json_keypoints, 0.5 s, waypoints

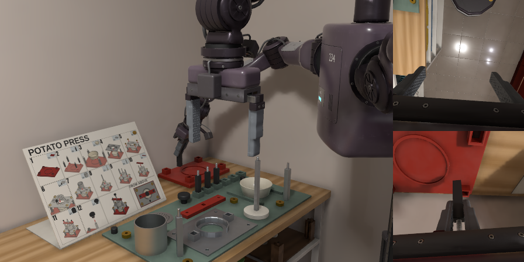R 526 -616 114, 40 -23 -89, 51 86 0, 15. L 377 278 423, 0 0 -100, -78 62 0, 110. Base. Camera 393 926 615, 4 -96 -26, -100 -4 -1
{"right": {"points": [478.5, -588.0, 220.1, 517.2, -630.9, 113.5, 535.1, -600.6, 113.6]}, "left": {"points": [377.0, 277.7, 542.8, 326.2, 318.2, 422.8, 428.0, 237.3, 422.9]}, "base": [0.0, 0.0, 0.000]}

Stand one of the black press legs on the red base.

{"right": {"points": [533.9, -593.0, 223.5, 570.4, -637.2, 117.5, 583.2, -621.8, 117.4]}, "left": {"points": [378.1, 278.1, 542.5, 327.3, 318.5, 422.4, 429.1, 237.6, 422.5]}}
